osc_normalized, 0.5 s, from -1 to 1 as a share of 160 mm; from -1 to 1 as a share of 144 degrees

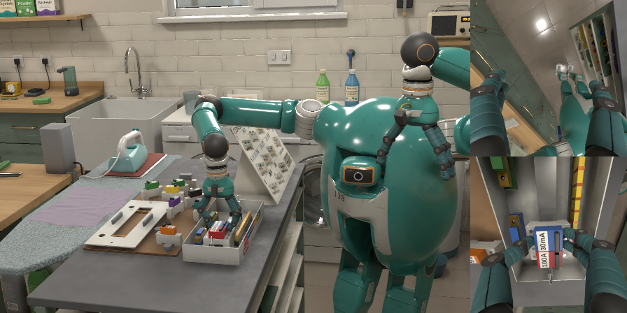R 415 -269 960, -2 0 -100, -51 86 1, 42, tips 0 -30 145, 12 29 147, -12 29 147. L 405 305 1250, 0 0 -100, 0 -100 0, 126, tips 0 75 145, 12 -74 147, -12 -74 147. Base. Camera 1467 837 1647, -68 -67 -30, -69 72 -5

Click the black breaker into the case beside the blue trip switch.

[-0.096, -0.175, 0.267, 0.000, -0.002, -0.101, -0.32, 0.000, -0.125, 0.001, 0.000, 0.125, -0.001, 0.000, 0.125, -0.001, 0.000, 0.000, 0.000, 0.000, 0.000, 0.000, -1.00, 0.000, 0.000, 0.000, 0.000, 0.000, 0.000, 0.000, 0.000, 0.000, 0.000, 0.000, 0.000]
